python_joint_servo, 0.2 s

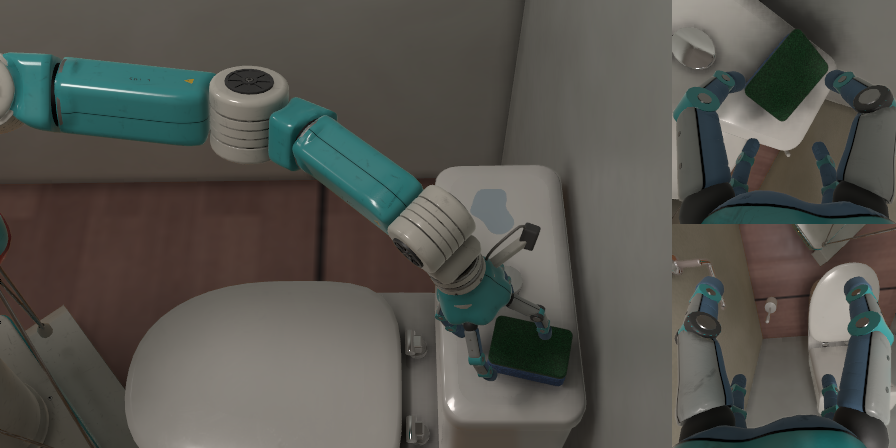R joints 122 28 -75 77 118 -97 -13, 418 19 258, 0 0 -100, 0 100 0, 126, tips 0 -73 123, 72 0 123, 0 72 123, -72 0 123. L joints 64 63 -34 53 -122 82 33, 624 592 76, 33 22 -92, 74 54 40, 89, tips 0 55 123, 53 0 124, 0 -48 125, -54 0 124. Torso joints 323. Camera 924 192 1125, -44 28 -85, 62 78 -6
right.servo_j([2.136, 0.491, -1.316, 1.343, 2.067, -1.696, -0.223])
right.gripper.move(0.126)
right.move_thumb(0.000, -0.073, 0.123)
right.move_index(0.072, 0.000, 0.123)
right.move_middle(0.000, 0.072, 0.123)
right.move_ring(-0.072, 0.000, 0.123)
left.servo_j([1.113, 1.103, -0.592, 0.928, -2.124, 1.432, 0.583])
left.gripper.move(0.089)
left.move_thumb(0.000, 0.055, 0.123)
left.move_index(0.053, 0.000, 0.124)
left.move_middle(0.000, -0.048, 0.125)
left.move_ring(-0.054, 0.000, 0.124)
torso.move(0.323)

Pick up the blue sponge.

left.gripper.move(0.074)
left.move_index(0.049, 0.000, 0.124)
left.move_middle(0.000, -0.032, 0.123)
left.move_ring(-0.050, 0.000, 0.123)
